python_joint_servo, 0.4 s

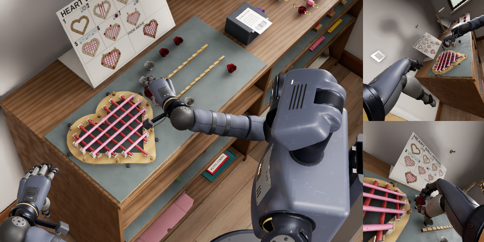R joints -6 17 -5 115 -47 -76 66, 475 -418 79, 31 -46 -83, 47 -69 55, 22, tips 16 28 124, 24 66 125, 7 65 125, -10 41 58, -21 41 53. L joints 71 18 -46 45 108 -81 -70, 661 71 247, -2 -40 -91, -5 91 -40, 96, tips 15 12 123, 21 -106 124, 4 -106 125, -13 -107 122, -28 -104 102. Torso joints 708. Camera 296 711 1621, 3 -56 -83, -99 -14 5
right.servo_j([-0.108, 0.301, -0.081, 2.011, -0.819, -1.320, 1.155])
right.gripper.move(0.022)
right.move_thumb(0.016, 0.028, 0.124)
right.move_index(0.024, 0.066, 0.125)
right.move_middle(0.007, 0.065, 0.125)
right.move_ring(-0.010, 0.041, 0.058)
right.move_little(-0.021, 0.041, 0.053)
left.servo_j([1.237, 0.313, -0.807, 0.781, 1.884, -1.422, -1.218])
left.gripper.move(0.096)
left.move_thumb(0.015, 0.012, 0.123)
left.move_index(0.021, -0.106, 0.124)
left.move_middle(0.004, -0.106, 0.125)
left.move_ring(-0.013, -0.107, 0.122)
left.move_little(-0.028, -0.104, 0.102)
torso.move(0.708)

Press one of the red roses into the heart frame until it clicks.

right.servo_j([-0.097, 0.281, -0.103, 1.974, -0.851, -1.306, 1.182])
right.gripper.move(0.008)
right.move_thumb(0.016, 0.040, 0.121)
right.move_index(0.023, 0.061, 0.123)
right.move_middle(0.006, 0.059, 0.123)
right.move_ring(-0.010, 0.041, 0.057)
right.move_little(-0.022, 0.042, 0.051)
left.servo_j([1.238, 0.313, -0.806, 0.777, 1.885, -1.424, -1.220])
